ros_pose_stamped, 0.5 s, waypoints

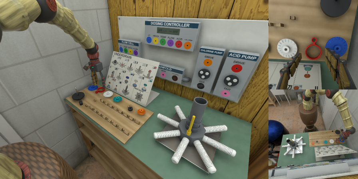R 729 281 70, 1 0 -100, 12 99 0, 72. Base. Camera 112 -348 571, 73 39 -56, 45 -89 -3
pose: {position: {x: 0.7285, y: 0.2813, z: 0.0696}, orientation: {x: 0.061, y: 0.998, z: -0.001, w: 0.004}}
gripper: {position: 0.0723}
base: {forward: 0.0000, left: 0.0000, turn_left: 0.000}

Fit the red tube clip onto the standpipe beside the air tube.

pose: {position: {x: 0.7301, y: 0.2817, z: 0.0338}, orientation: {x: 0.059, y: 0.998, z: 0.000, w: 0.005}}
